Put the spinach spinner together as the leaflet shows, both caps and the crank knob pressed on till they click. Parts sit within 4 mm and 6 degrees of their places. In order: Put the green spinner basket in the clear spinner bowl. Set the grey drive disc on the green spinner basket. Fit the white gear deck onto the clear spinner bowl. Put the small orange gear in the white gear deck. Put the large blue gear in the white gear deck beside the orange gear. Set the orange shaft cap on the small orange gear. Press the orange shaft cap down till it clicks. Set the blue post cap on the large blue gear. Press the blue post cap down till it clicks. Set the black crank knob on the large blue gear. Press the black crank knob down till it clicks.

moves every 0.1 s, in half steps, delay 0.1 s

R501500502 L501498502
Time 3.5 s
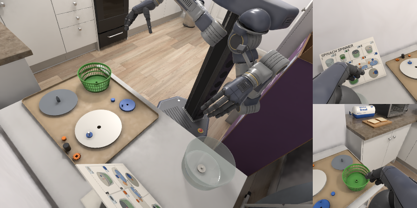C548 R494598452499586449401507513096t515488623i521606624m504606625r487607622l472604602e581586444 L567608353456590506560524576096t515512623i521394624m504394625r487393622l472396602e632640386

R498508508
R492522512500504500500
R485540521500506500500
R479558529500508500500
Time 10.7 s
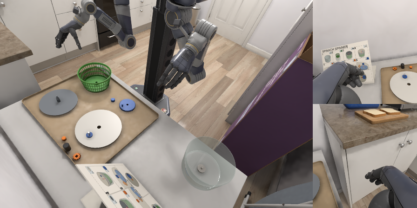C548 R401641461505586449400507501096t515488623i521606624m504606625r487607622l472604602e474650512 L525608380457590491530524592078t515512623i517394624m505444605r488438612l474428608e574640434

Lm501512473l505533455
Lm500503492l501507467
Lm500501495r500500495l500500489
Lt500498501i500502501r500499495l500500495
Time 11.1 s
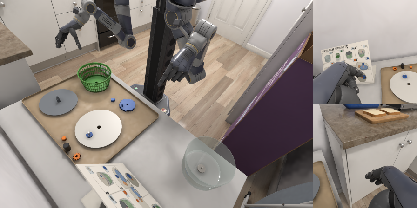C548 R401641461505586449400507501096t515488623i521606624m504606625r487607622l472604602e474650512 L525608380457590491530524592071t515512623i515396624m506456578r490461570l479461563e574640434

L488498505498502499500t500490501i500511501
L471498506499506498500t500488501i500512501
L449500510499512496500t500487501i500512500
L427500514498518493500i500510500
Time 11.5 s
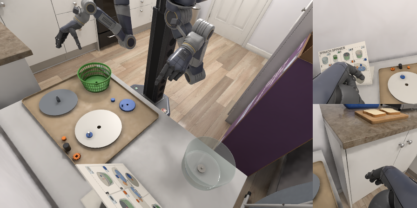C548 R401641461505586449400507501096t515488623i521606624m504606625r487607622l472604602e474650512 L520608381458590492533524591056t515503624i515408626m506456575r490460566l478461560e573639432

L409502517497522491500i500511500
L400506520495526488500t500497498i500511500
L403512523496530486500t500492499i500510499e482478449
L413516524496532486500t500490500i500505500e480480454
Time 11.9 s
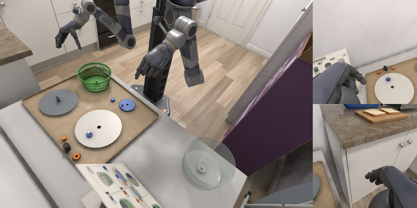C548 R401641461505586449400507501096t515488623i521606624m504606625r487607622l472604602e474650512 L500610385465593497552523583041t515495625i515421626m506456575r490460566l478461560e570636422

L423524527493534488500t500489500i500503500e474490467
L428534531493534488500t500498500i500503500e473498479
L428544539496532486500t501485498i502518496m500500498r500500498l501499498
L423548548496532486500t500497500i499500500m500501500r499500500l501500500
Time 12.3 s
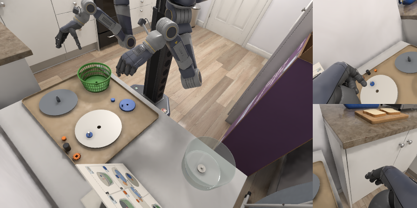C548 R401641461505586449400507501096t515488623i521606624m504606625r487607622l472604602e474650512 L483616391475597501573519566029t515485624i516427625m506456574r490460566l478461560e565633414

L425550557495532488500t500498500i500499500r500500501
L427552562495532488500t499503501i498491502m500500501r500500501l500500501
L430552567496530486500e461500484
L435550570496532486500e460494482
